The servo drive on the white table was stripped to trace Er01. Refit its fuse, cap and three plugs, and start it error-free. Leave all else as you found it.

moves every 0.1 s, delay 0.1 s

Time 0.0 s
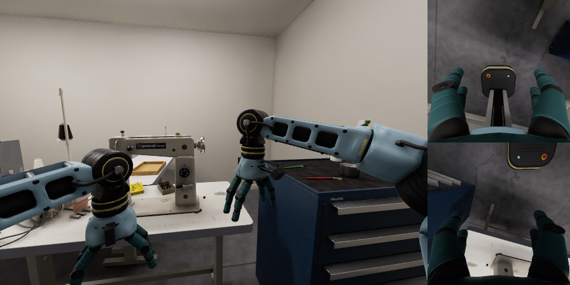C508 R525556344500600500412500452112t519434631i519566631m481566631r481434631e581520295 L450577319500600500588500548112t519566631i519434631m481434631r481566631e414536252 E471507

R500499499 L500499499
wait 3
L499500498
hold
hold
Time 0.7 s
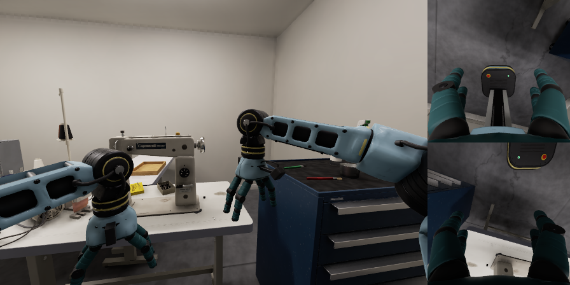C508 R526556344500600500412500452112t519434631i519566631m481566631r481434631e581521295 L450577319500600500588500548112t519566631i519434631m481434631r481566631e414536252 E471507

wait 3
R499498498 L500498499
R499493498e499494501 L500493499e501494501
R499486498e499487501 L500486499e501487501
R500479498e499479501 L500479498e500479501
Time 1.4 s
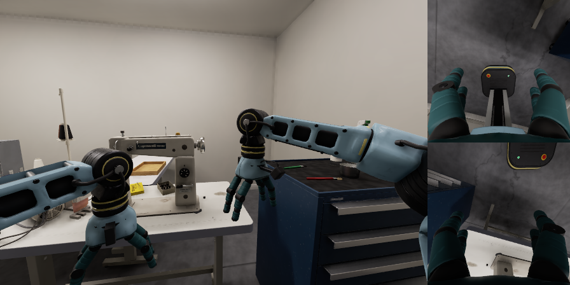C508 R525556344500600500412500452112t519434631i519566631m481566631r481434631e581521295 L450577319500600500588500548112t519566631i519434631m481434631r481566631e414536252 E471507

R500472498e498473500 L500472498e501474501
R500465499e497470500 L500465498e502471501
R500465499e497469500 L500465499e502470501
R500467499e498469501 L499467499e501470501
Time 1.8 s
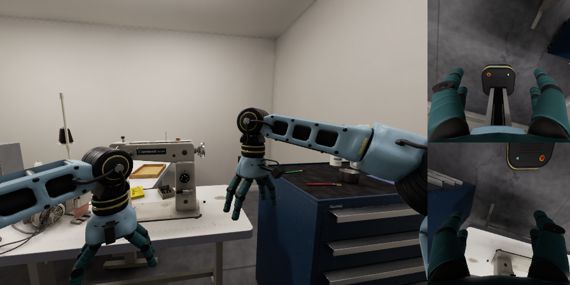C508 R525555344500600500412500453112t519434631i519566631m481566631r481434631e580521295 L450576319500600500588500548112t519566631i519434631m481434631r481566631e414536252 E471507

R499468498e498469501 L499468499e501470501
R499468498e498469501 L499469499e500470500
R499468498e498469501 L499469498e501470500
R500470498e499470501 L500471498e500471501
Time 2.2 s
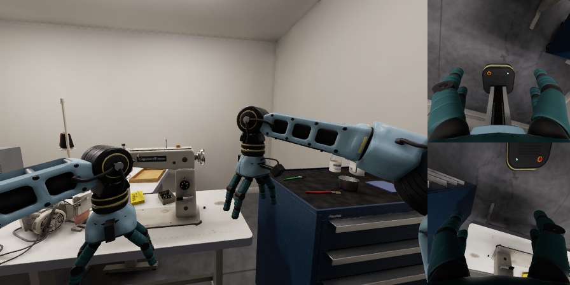C508 R525554344500600500412500453112t519434631i519566631m481566631r481434631e580520294 L450575319500600500588500548112t519566631i519434631m481434631r481566631e415535252 E471507

R500469499e499470501 L500469498e500471501
R500470499e499470501 L500469499e500471501
R500469499e499469501 L500468499e501470501
R500469498e499469501 L499469499e501470501
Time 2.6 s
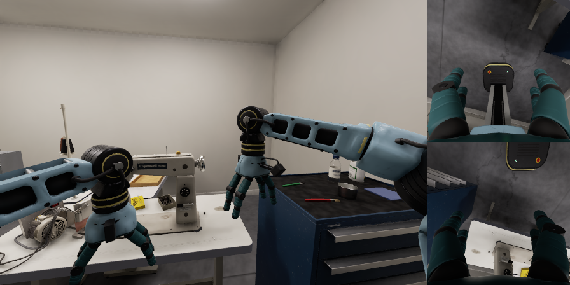C508 R525554344500600500412500452112t519434631i519566631m481566631r481434631e580521294 L450575319500600500588500548112t519566631i519434631m481434631r481566631e415536252 E471507

R500469498e499469501 L499469498e500470500
R499469498e499470501 L499470498e500470500
R499470498e499470501 L500471498e500471500
R499474498e500472502 L500475498e499472501
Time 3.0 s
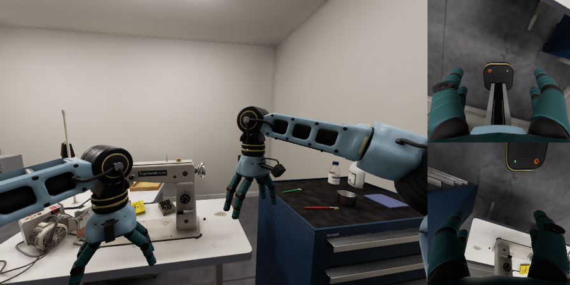C508 R525554344500600500412500452112t519434631i519566631m481566631r481434631e580521294 L450575319500600500588500548112t519566631i519434631m481434631r481566631e414536252 E471507

R500481499e501477502 L500481499e499478501
R500488499
hold
hold
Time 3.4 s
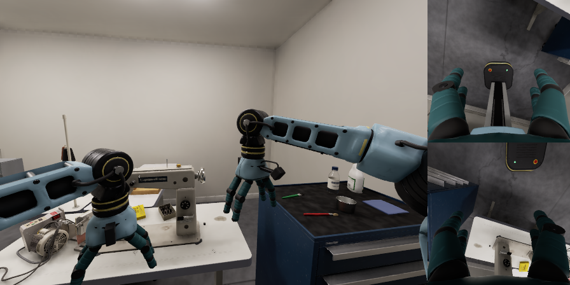C508 R525556344500600500412500452112t519434631i519566631m481566631r481434631e581521295 L450577319500600500588500548112t519566631i519434631m481434631r481566631e414536252 E471507

hold
L500498498
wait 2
B500500501
B501501509
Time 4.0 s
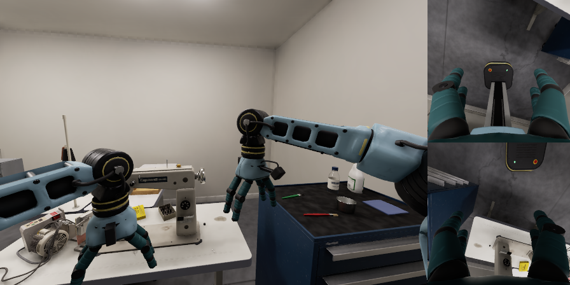C508 R525556344500600500412500452112t519434631i519566631m481566631r481434631e581520295 L450577319500600500588500548112t519566631i519434631m481434631r481566631e414536252 E471507

B503502524
B505504541
B506506555
B508507565
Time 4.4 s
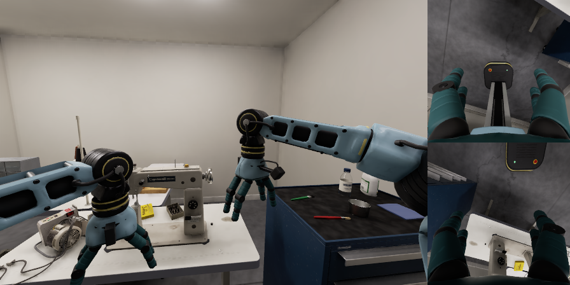C508 R525556344499600500412499452112t519434631i519566631m481566631r481434631e580520295 L449577319500600500588500548112t519566631i519434631m481434631r481566631e413536252 E471507

B508507571
B508507571
L501499498 B508507567
R501499497 B507506558
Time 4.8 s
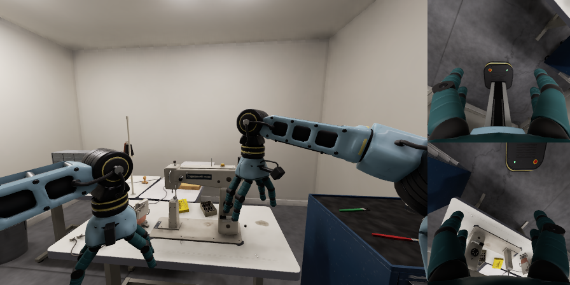C508 R525556344500600500412500452112t519434631i519566631m481566631r481434631e581520294 L450577319500600500588500548112t519566631i519434631m481434631r481566631e414536252 E471507

B505505546
B503503529
B502501512
hold
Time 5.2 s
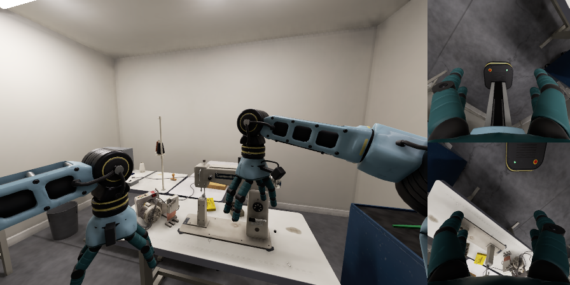C508 R526556344500600500412500452112t519434631i519566631m481566631r481434631e582520294 L450577319500600500588500548112t519566631i519434631m481434631r481566631e415535252 E471507

hold
hold
hold
hold
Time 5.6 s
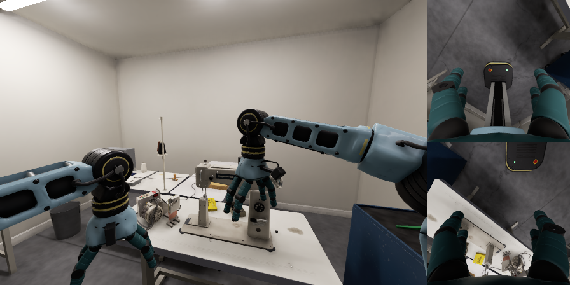C508 R525556344500600500412500452112t519434631i519566631m481566631r481434631e580521294 L450577319500600500588500548112t519566631i519434631m481434631r481566631e414536252 E471507

hold
hold
hold
R498501499500499501500
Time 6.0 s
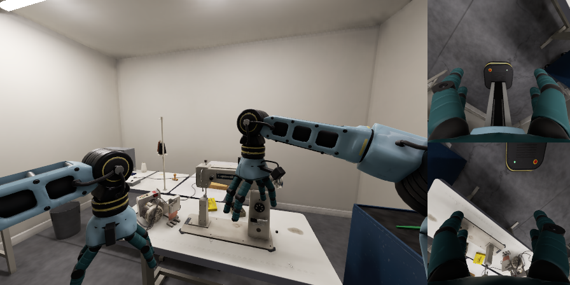C508 R525556344500600500412500452112t519434631i519566631m481566631r481434631e581520295 L450577319500600500588500548112t519566631i519434631m481434631r481566631e414536252 E471507

R493504500500496504500
R486508501500491509500
R478513503500486514500e504507506
R470517505500481520500e505510508
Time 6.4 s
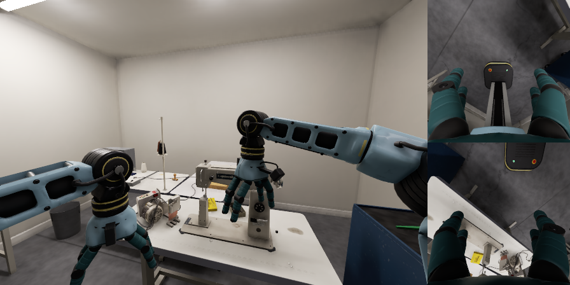C508 R524557344496600500414497449112t519434631i519566631m481566631r481434631e581521295 L450577319500600500588500548112t519566631i519434631m481434631r481566631e414536252 E471507

R462519506501477526500e507513509
R455519507504474532500e510518511
R449517508507473538500e513522512
R445513511512473543500e516526513
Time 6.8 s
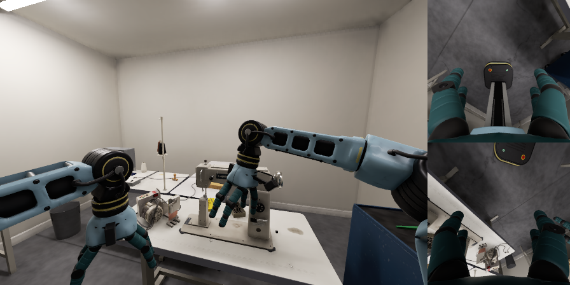C508 R513562346473596497430478432112t519434631i519566631m481566631r481434631e583525298 L450577319500600500588500548112t519566631i519434631m481434631r481566631e414536252 E471507

R444507515517476547500e518530513
R447501520522482550500e519533512
R452490526527490553500e521537510
R460465527528501558500e525541506
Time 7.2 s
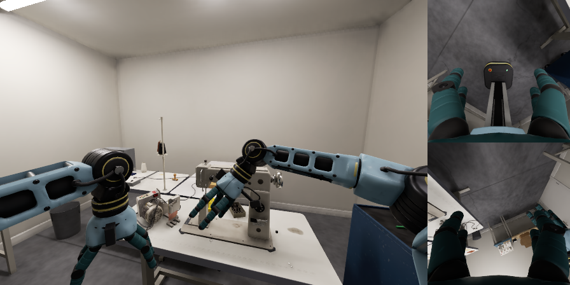C508 R495566351434575496466465413112t519434631i519566631m481566631r481434631e588533302 L450577319500600500588500548112t519566631i519434631m481434631r481566631e414536252 E471507

R473429525525513564500e529543500
R495401524519525566500e531544494
R522394527510536562500e532545489
R549407532500544553500e530550488
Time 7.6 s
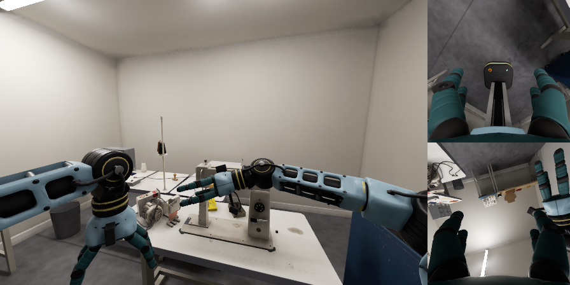C508 R483548359403520514481474405112t519434631i519566631m481566631r481434631e595544302 L450577319500600500588500548112t519566631i519434631m481434631r481566631e414535252 E471507

R569432533489548541500e527549486
R578459528485548523500e522547487
R576479518490547500500e517537489
R569492506498544475500e510522492
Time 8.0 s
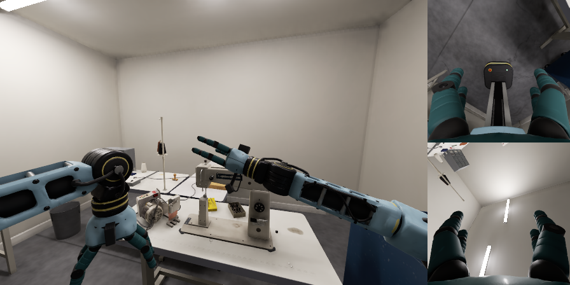C508 R500522371422476557456456422112t519434631i519566631m481566631r481434631e604557298 L450577319500600500588500548112t519566631i519434631m481434631r481566631e414536252 E471507

R561503494502539455500e505508495
R557513483502531442500
R556525476497523434500
R556536469492515431500
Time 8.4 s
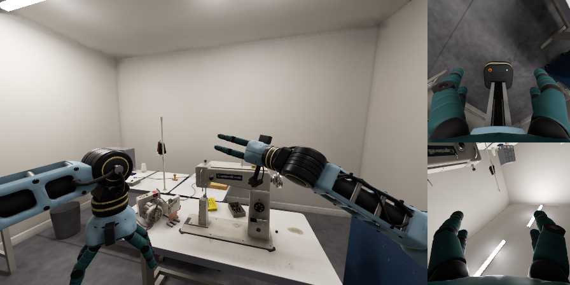C508 R521521372450497586416478450112t519434631i519566631m481566631r481434631e606563296 L450577319500600500588500548112t519566631i519434631m481434631r481566631e414536252 E471507

R560551467485507430500
R571586474471501434500e508520488 Le500501501
R582628480455497443500e512536479
R587658478443495453500e514547470
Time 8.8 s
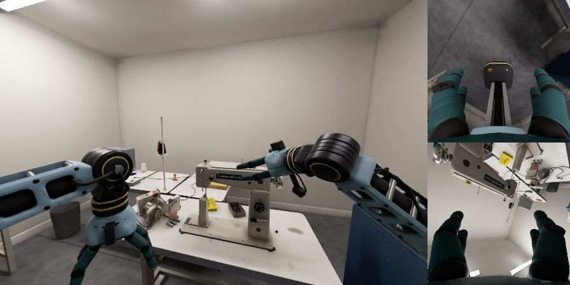C508 R539536364473536589416535460112t519434631i519566631m481566631r481434631e608567294 L450576319500600500588500548112t519566631i519434631m481434631r481566631e414536252 E471507

R585665464438492464500e513549462
R574651452440492475500e510545460
R562633449447495486500
R551615452456500493500
